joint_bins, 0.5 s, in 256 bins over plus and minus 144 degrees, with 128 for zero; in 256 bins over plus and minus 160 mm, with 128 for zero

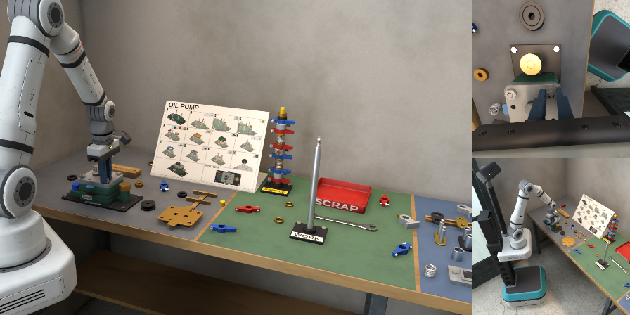R joints -37 23 123 1 34 -88, 406 258 900, 0 1 -100, -83 -55 0, 16. Torso joints 483. Base. Camera -112 -967 1459, 62 70 -35, 76 -65 3

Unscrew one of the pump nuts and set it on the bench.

128 128 128 128 128 73 0 128 128 128 128
